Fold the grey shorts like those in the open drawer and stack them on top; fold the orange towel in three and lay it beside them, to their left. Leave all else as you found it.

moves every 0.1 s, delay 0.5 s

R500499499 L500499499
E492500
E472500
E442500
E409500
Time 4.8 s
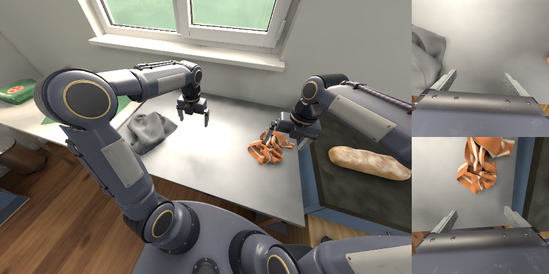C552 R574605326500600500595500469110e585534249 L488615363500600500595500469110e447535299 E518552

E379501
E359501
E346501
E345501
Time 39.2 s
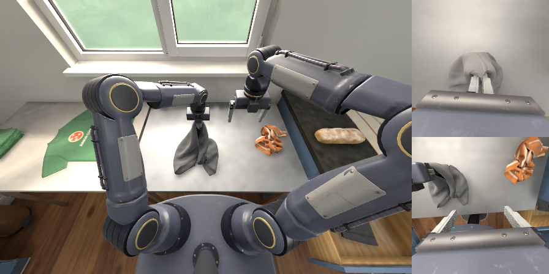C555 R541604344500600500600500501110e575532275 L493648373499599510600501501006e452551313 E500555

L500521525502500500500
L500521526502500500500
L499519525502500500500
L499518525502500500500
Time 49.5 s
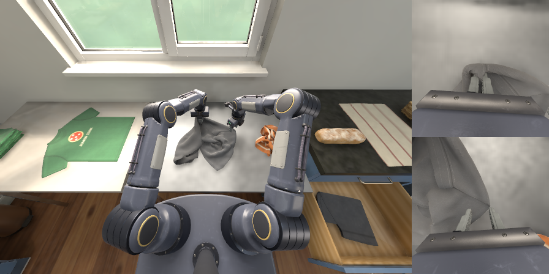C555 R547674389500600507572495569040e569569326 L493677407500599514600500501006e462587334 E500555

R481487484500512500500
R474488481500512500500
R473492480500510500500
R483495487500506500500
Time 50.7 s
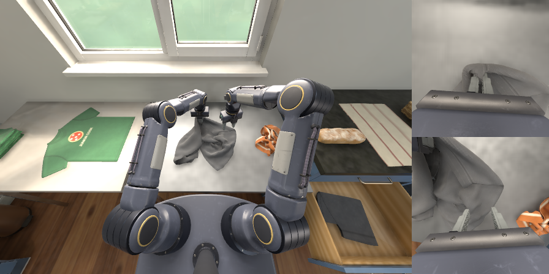C555 R535657378500600500594500535050e563556317 L493677407500599514600500501006e462587334 E500555

L499502499
L500502499
hold
hold
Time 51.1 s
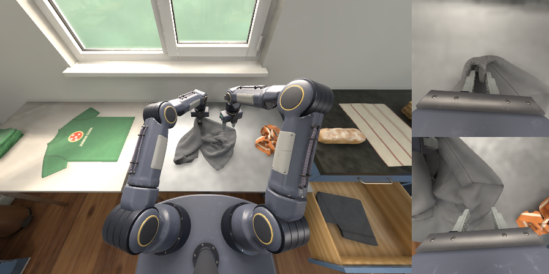C555 R535657378500600500594500535050e563556317 L493678408500599514600500501023e462588334 E500555

hold
hold
hold
L499499498
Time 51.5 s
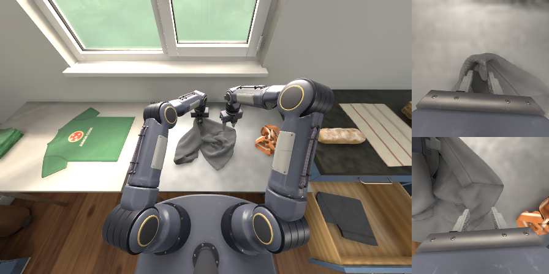C555 R535657378500600500594500535050e563556317 L493679407500599514600500501034e462588334 E500555

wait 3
R499499500500507500500 L500481498
R499499500500513500500 L500464498499500500500
R499499500500516500500 L500457497498500500500e495485496
R500500501500516500500 L499462496497500500500
R500500502500515500500 L499469497497500500500
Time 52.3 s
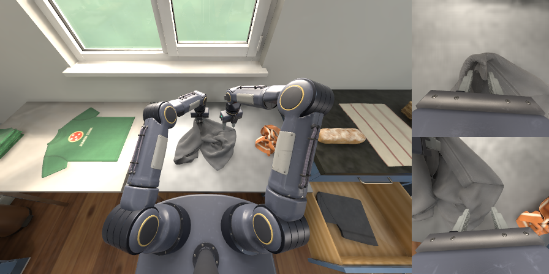C555 R535657378500600500594500535050e563556317 L493679407500599514600500501034e462588334 E500555

R500500501500515500497 L500475496497500499503
R499500502500515500500 L499481494498500498500
R498500502500516500496 L497485491498500497505
R496501503500515500500 L495488488498501497500
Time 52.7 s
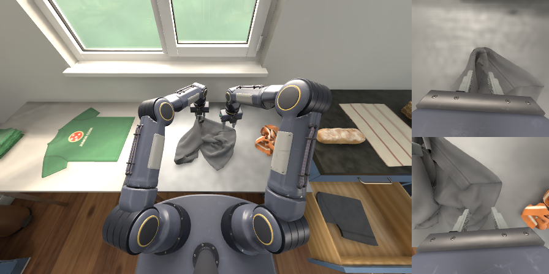C555 R535657378500600500599500517050e562556317 L493666407500599512600500501034e461582333 E500555

R495502504500515500500 L493489484498500497500
R493503504500515500500 L490490480499500497500
R491504504501515500495 L487491476498500497504
R490505505501515500500 L485491473498500496500
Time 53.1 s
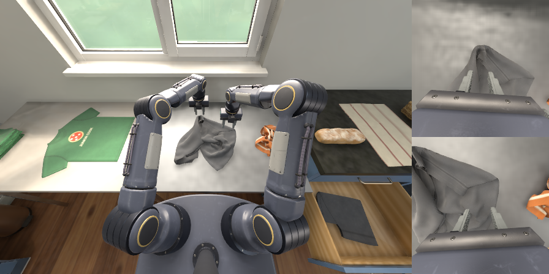C555 R535658380500600500600500494046e559556318 L492656405502600508600498501035e459578331 E500555

R488506506500515500500 L483492471498500496500
R487507506500515500500 L482493468498500497500
R487508507500515500496 L480494465498500497504
R485509507500515500500 L477494461498500497500
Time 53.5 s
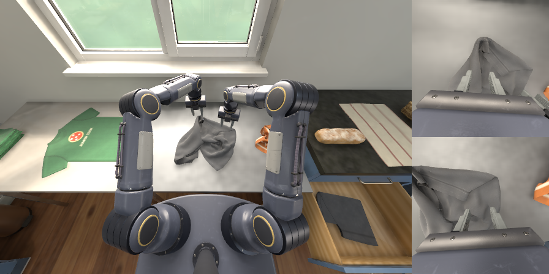C555 R533659381500600500596500472041e556557319 L489652398506600506600494500043e453571328 E500555

R485509507500514500500 L476495460498501497500
R484509508501514500500 L476497458498501497500
R484509508501514500500 L476498458498500497500
R490505504500509500500 L485498474
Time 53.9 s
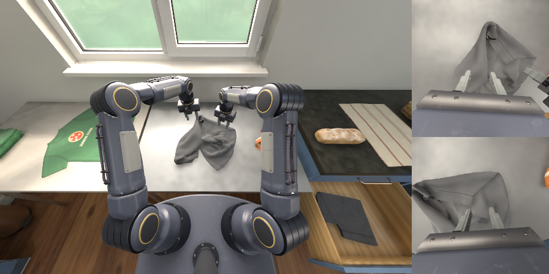C555 R527662384500600500587500451037e551560322 L482649385511599503599489500047e443561320 E500555

R496502501500503500497 L495499491499500499503
R500500500500500500497
R501499499500499500497
hold
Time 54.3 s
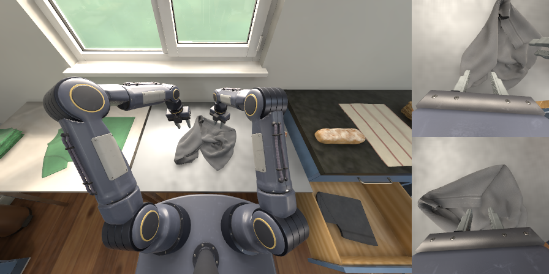C555 R522666388500600500576500435037e544565325 L473648370515599502599485500047e432551309 E500555

hold
hold
hold
hold
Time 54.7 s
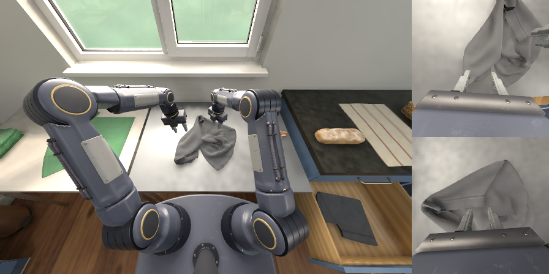C555 R519668389500600500571500429034e541568326 L469647364518598500598482500050e428548304 E500555

R501500499
L501500499
hold
R501499499 L501499499
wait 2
R498514502
R495527505
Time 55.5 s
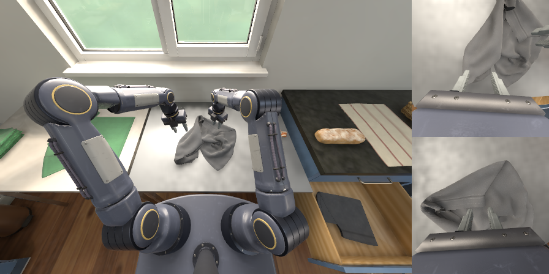C555 R519668389500600500571500430034e542568326 L469648364517598500598483500050e428548304 E500555

R495531505
R497524503
R499519501
R500515500
R501512499
R501510499
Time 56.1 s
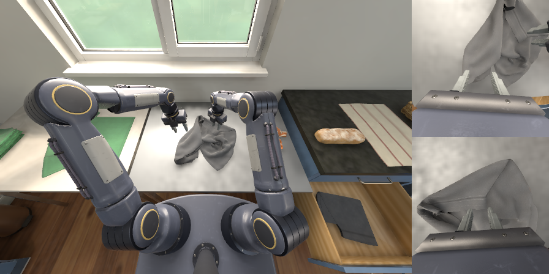C555 R518673390500600499571499430034e540572328 L469647364517598500598483500050e428548304 E500555

R500508499
R500505499
hold
R501500499
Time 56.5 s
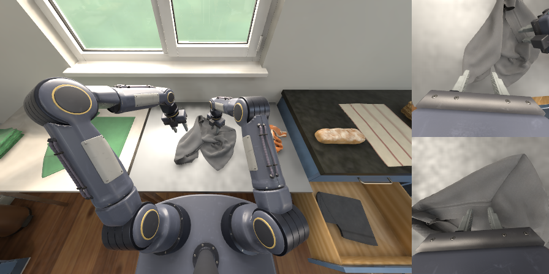C555 R517683391500600499571499430034e539579331 L469647364517598500598483500050e428548304 E500555

hold
hold
R500500499500500500494
hold
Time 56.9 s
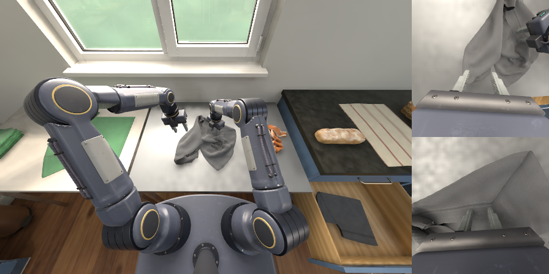C555 R517686391500600500571500430034e539581332 L469647364517598500598483500050e428548304 E500555

hold
hold
hold
R501500499
R501500499500500500494
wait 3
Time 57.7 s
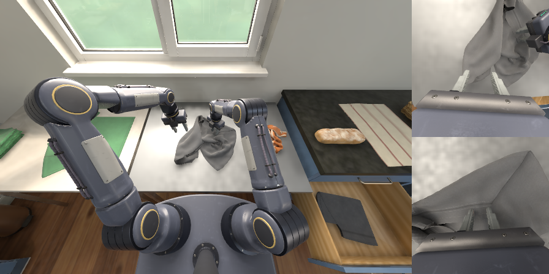C555 R517686392500600500571500430028e538581332 L469647364517598500598483500050e428548304 E500555

R500500499501500500494
hold
hold
hold
R500500499500500500494
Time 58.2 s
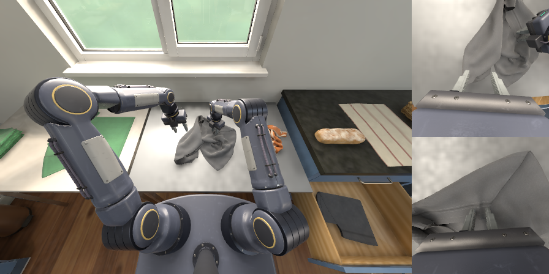C555 R517686392500600500571500430022e539581332 L469647364517598500598483500050e428548304 E500555

hold
hold
hold
R501501499500500500496
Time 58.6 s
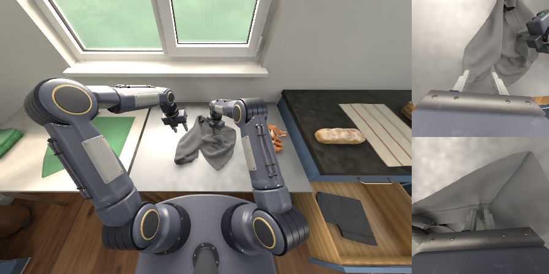C555 R517686391500600500571500430017e538581332 L469647364517598500598483500050e428548304 E500555

hold
hold
R500501499
hold
hold
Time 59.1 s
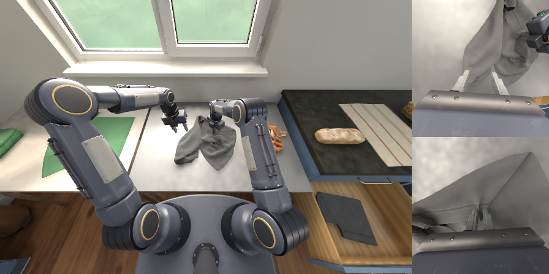C555 R517686391500600500571500430011e538581332 L469647364517598500598483500050e428548304 E500555

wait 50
R506490501500495501500
R511480503500491501500
R514474504500489500500
R513473503500488500500
R513472503500488500500
R512475502500489500500
R508485501500493500500
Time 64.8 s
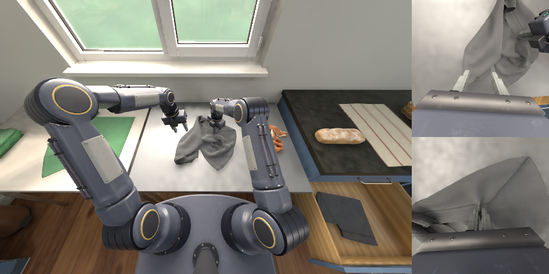C555 R519683392500600500574500433006e539580332 L469647364518598500598482500050e428548304 E500555

hold
hold
hold
R500499499
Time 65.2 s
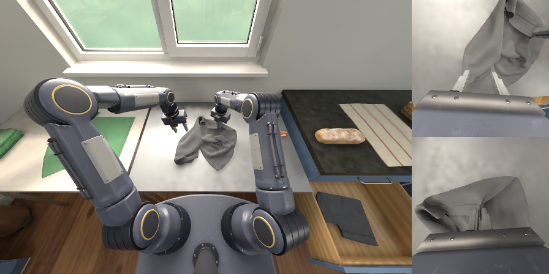C555 R524673394500600500585500447006e545574330 L469647364517598500598483500050e428548304 E500555

hold
R501499499500500501500 L501500500500498500497
R503500499500499504500 L503500504499492501500
R505500499501499507500 L505500508498487501500
R506500499501499509500 L507500510498484501500
R506500499500498509500 L507501510498484502497
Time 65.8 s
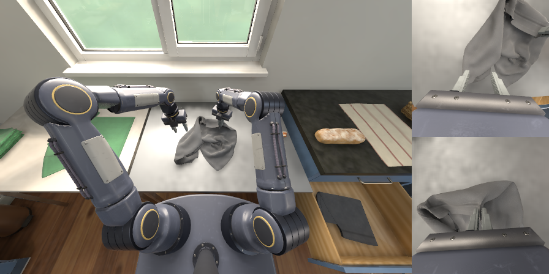C555 R525670394500600500587500450006e547572329 L469647364517598500598483500050e428548304 E500555

R505500499500498509500 L508502510498484502500
R505500499501499509500 L508503510499484502500
R505499499501499509500 L508503509499484501500
R504499499500498509500 L508503509498484501496
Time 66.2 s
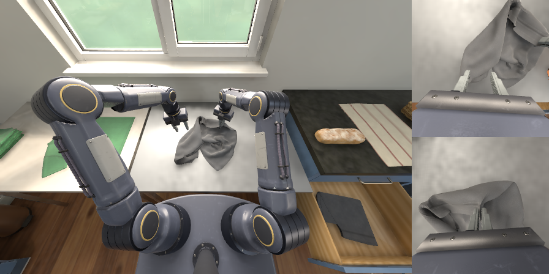C555 R527670394493600500587506451006e550572329 L471648367517599500598484514047e430549306 E500555

R503500499500498509500 L508504509498484501500e510508511
R503500499501499509500 L509505509498485501500
R503499499501499509500 L510505509498485501500
R502499499500499509500 L510505509498484502496
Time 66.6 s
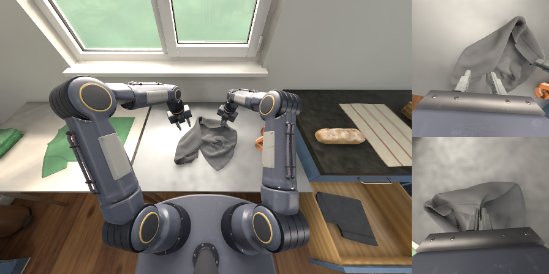C555 R529671394480598501586518453006e559572329 L474649371514599501592487537044e436550309 E500555

R501499499500499509500 L510506508498484502500
R500498499501498508500 L510506508499485501500
R499498498501498509500 L510506508499484501500
R499498498500499508500 L510506508498484501500
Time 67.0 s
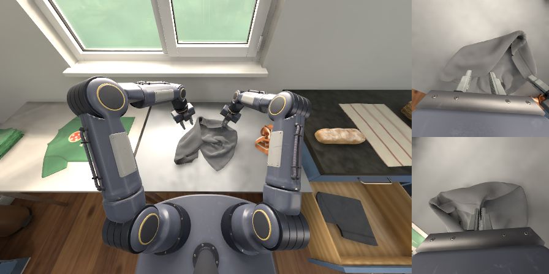C555 R530671394467594501584530455006e567574329 L477651376512599501581490558040e440553313 E500555

R500499499 L511507508498484501500
L512509508499485500500
L512511508499485500500
L513513508499485500500
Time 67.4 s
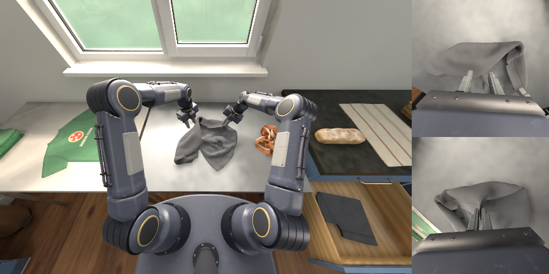C555 R530670394455589500581541457006e573577329 L482654380510600501565493576036e447556317 E500555

L513515508499485500500
L514517508499485500500
L515518508499485500500
L516519507500485500500
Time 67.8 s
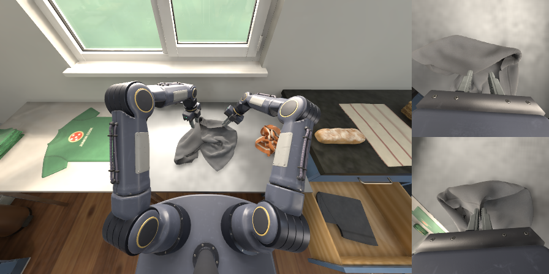C555 R530671394450587500579545458006e577579329 L486658384509600500545496589036e453560320 E500555

L516519507500484500500
L514517506499486500500
L508510503
hold
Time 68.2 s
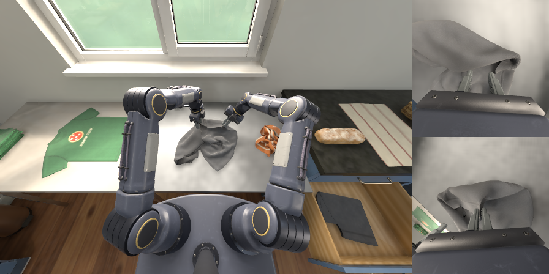C555 R530670394450587500579545458006e577579329 L492665387508600499524499597036e460566324 E500555

hold
hold
hold
L499499499
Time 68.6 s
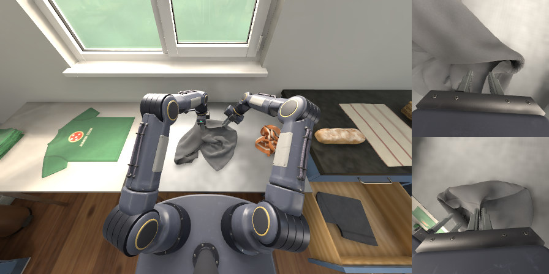C555 R530670394450587500579545458006e576579329 L499673391508600499504500600036e467574328 E500555

R499499499 L498499499
hold
L499499499500499500500
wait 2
L499509498500500501497
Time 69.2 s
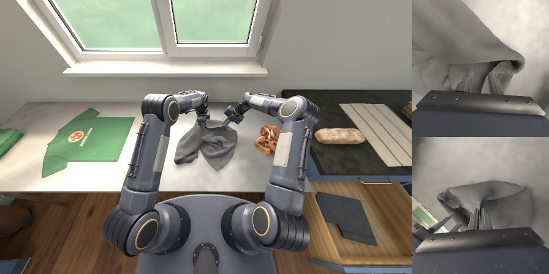C555 R530670394450587500579545458006e576579329 L499673391508600500504500600036e467574328 E500555

L499518497
L498520497500500502500
L498517498501500502500
L498513498501500503500
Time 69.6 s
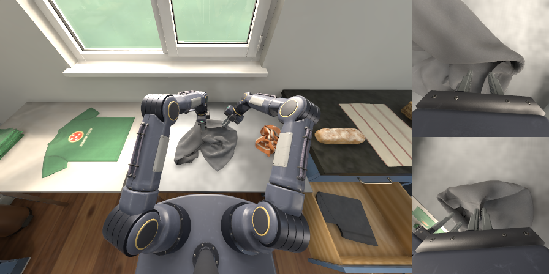C555 R530670394450587500579545458006e576579329 L499673391508600500503500600036e467574328 E500555

L497509498
L494505499500500502500
L489502499500500502500
R499499499 L486500499
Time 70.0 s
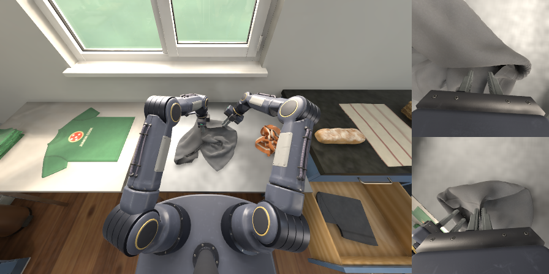C555 R530670394450587500579545458006e576579329 L498679390506600499503500600033e469577329 E500555

L483499499500500501500
L484500499500500502500
L488501499500500502497
L493502499
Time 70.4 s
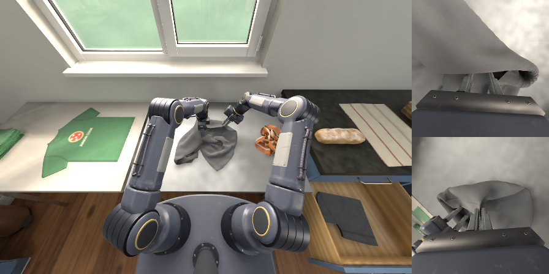C555 R530670394450587500579545458006e576579329 L497683390503600500503500600033e470580330 E500555

L496503499
L498506499500500500496
L499507499
hold
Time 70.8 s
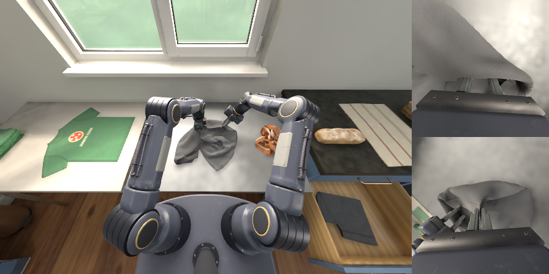C555 R530670394450587500579545458006e576579329 L491683390501600500503500600033e468579330 E500555

hold
hold
hold
L500500499500500500503
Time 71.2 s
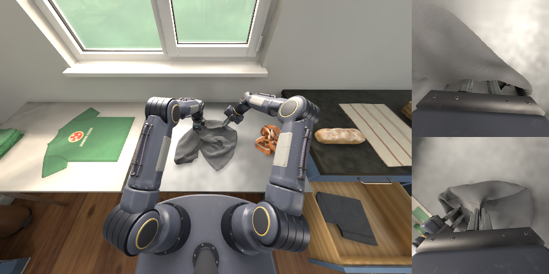C555 R530670394450587500579545458006e576579329 L489685390500600500503500600029e468580330 E500555

hold
hold
hold
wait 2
L499500499500500500493
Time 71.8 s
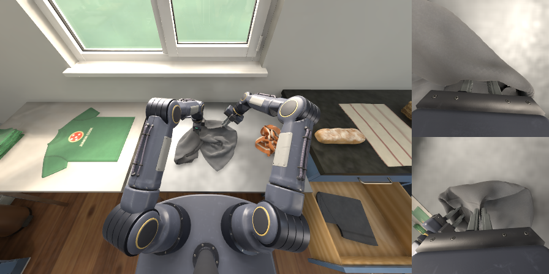C555 R530670394450587500579545458006e576579329 L489686390500600500503500600029e468580331 E500555

hold
hold
L499500499500501500504
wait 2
L500499499501499500494
hold
L499500499500500500500
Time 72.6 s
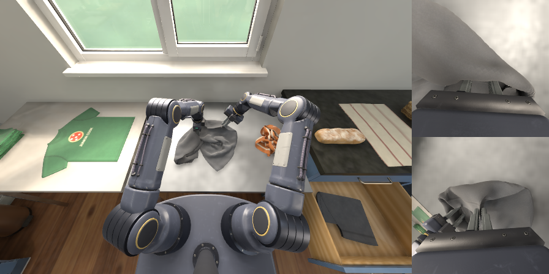C555 R530670394450587500579545458006e576579329 L489687390500600500503500600032e468581331 E500555

L499500499
hold
hold
L500500499500500500495
